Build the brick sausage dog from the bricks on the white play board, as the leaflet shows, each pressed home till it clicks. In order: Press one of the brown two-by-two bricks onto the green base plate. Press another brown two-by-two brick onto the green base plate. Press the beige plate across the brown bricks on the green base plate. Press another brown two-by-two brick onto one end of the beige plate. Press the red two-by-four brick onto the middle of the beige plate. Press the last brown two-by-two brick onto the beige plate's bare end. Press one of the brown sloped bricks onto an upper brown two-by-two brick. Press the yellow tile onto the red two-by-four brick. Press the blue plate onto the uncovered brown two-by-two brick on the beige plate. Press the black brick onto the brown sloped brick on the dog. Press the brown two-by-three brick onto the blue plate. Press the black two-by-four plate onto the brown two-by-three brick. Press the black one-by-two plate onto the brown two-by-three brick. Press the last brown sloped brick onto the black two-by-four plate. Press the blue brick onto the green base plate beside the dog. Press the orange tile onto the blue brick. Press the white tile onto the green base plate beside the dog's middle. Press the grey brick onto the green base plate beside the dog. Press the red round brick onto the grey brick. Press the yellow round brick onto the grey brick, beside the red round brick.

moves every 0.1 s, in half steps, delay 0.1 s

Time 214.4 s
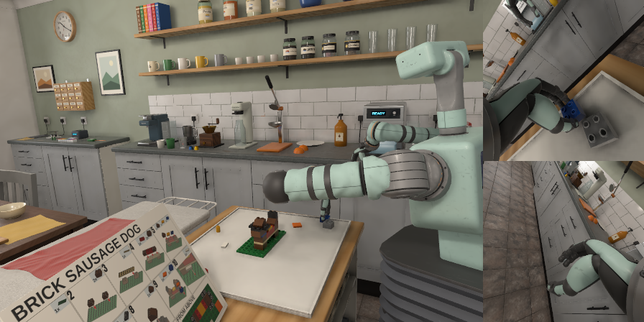C513 R620601609497600502471498596041t513513604i520566605m505566605e702570587 L569630552500600500459500409027t512484605i520445606m505444605e519573471

L495444491
L489426488
L469418478
L452418467500502500500
L435426456
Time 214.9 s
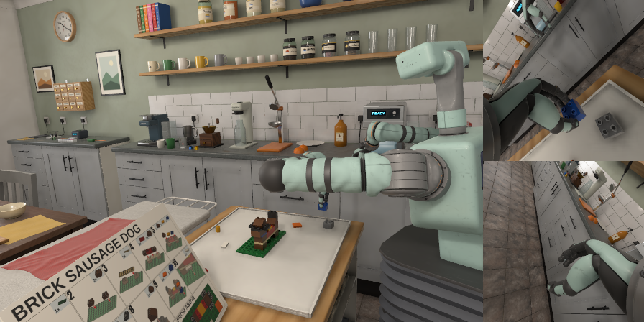C513 R620601609497600502471498596041t513513604i520566605m505566605e702570587 L564612549500600500459500409027t512484605i520445606m505444605e515560464

L423438449499502498500
L417452445499504498500
L412464444
L409472443498502501500
L408478441498502501500
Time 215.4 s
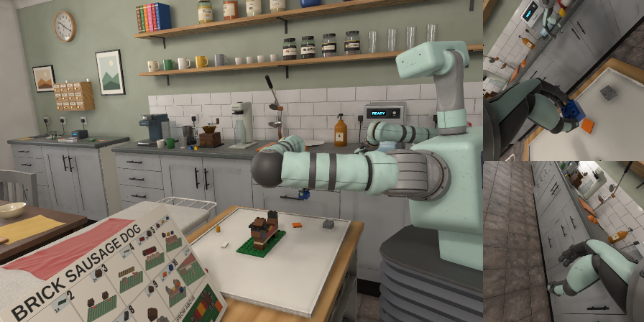C513 R620601609497600502471498596041t513513604i520566605m505566605e702570587 L542599535500600501457501410027t512484605i521445606m505444605e511553442

L407484440
L407490440500504500500
L407496440
L408502441497502499500
L408508441497502499500e505500468
